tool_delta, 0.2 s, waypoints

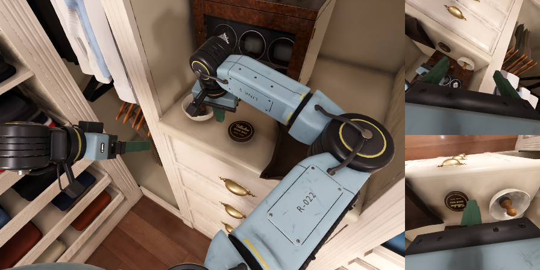R 14 481 462, 8 98 16, -91 1 42, 0. L -208 424 339, 47 70 54, -87 28 41, 102. Camera 569, -6 77 64, 100 7 0

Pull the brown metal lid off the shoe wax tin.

R492484506502500514540 L500500500
